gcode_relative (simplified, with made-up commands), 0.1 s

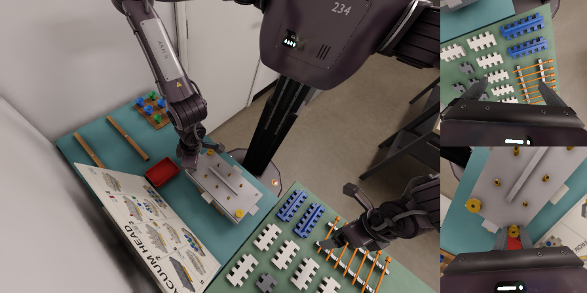R 428 -155 106, 0 0 -100, 88 48 0, 23. L 401 330 182, 0 0 -100, -82 57 0, 110. Base. Camera 690 57 740, -51 -23 -83, -53 84 9

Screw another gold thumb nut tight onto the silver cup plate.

T1 G91 G1 X0.0 Y0.0 Z0.0 A0.0 B0.2 C-6.5 S15.4
T2 G91 G1 X0.1 Y0.3 Z-0.1
